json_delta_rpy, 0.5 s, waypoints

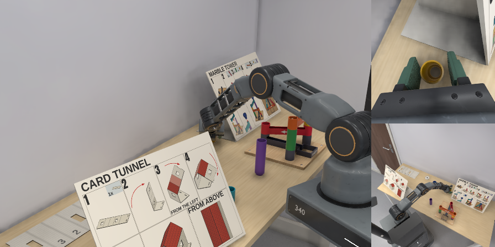R 9 -688 34, -48 -60 -64, -79 62 1, 49. Base. Camera 1011 681 765, -50 -78 -38, -84 54 0

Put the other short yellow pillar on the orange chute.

{"arm": {"position": {"x": -0.1, "y": -0.2, "z": -0.3}, "grip": 0.01}}
